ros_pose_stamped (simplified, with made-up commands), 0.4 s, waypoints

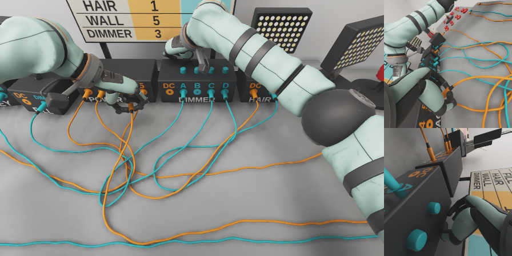R 755 34 887, 56 -15 -82, 26 97 0, 8, tips 15 25 91, 15 54 91, 5 36 62. L 547 143 879, 0 0 -100, -34 94 0, 0, tips 15 -30 89, 16 -48 91, 6 -37 53. Base. Head 0 34. Camera 244 1 1205, 61 0 -79, 0 -100 0
right_pose: {position: {x: 0.7553, y: 0.0342, z: 0.8871}, orientation: {x: 0.123, y: 0.945, z: -0.039, w: 0.300}}
right_gripper: {position: 0.0082}
right_thumb: {thumb_x: 0.0147, thumb_y: 0.0245, thumb_z: 0.0906}
right_index: {index_x: 0.0146, index_y: 0.0543, index_z: 0.0912}
right_middle: {middle_x: 0.0053, middle_y: 0.0363, middle_z: 0.0619}
left_pose: {position: {x: 0.5475, y: 0.1433, z: 0.8786}, orientation: {x: -0.173, y: 0.985, z: 0.000, w: 0.002}}
left_gripper: {position: 0.0000}
left_thumb: {thumb_x: 0.0148, thumb_y: -0.0301, thumb_z: 0.0888}
left_index: {index_x: 0.0156, index_y: -0.0479, index_z: 0.0907}
left_middle: {middle_x: 0.0058, middle_y: -0.0374, middle_z: 0.0532}
base: {forward: 0.0000, left: 0.0000, turn_left: 0.000}
head: {pan: -0.002, tilt: 0.592}

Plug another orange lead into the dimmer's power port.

right_pose: {position: {x: 0.7552, y: 0.0340, z: 0.8833}, orientation: {x: 0.123, y: 0.945, z: -0.039, w: 0.299}}
right_gripper: {position: 0.0080}
right_index: {index_x: 0.0146, index_y: 0.0542, index_z: 0.0912}
right_middle: {middle_x: 0.0052, middle_y: 0.0364, middle_z: 0.0621}
left_pose: {position: {x: 0.5937, y: 0.0689, z: 0.8739}, orientation: {x: -0.044, y: 0.999, z: 0.000, w: 0.005}}
left_thumb: {thumb_x: 0.0177, thumb_y: -0.0484, thumb_z: 0.0774}
left_index: {index_x: 0.0195, index_y: -0.0299, index_z: 0.0767}
left_middle: {middle_x: 0.0058, middle_y: -0.0381, middle_z: 0.0524}
base: {forward: 0.0002, left: 0.0000, turn_left: 0.000}
head: {pan: -0.005, tilt: 0.589}
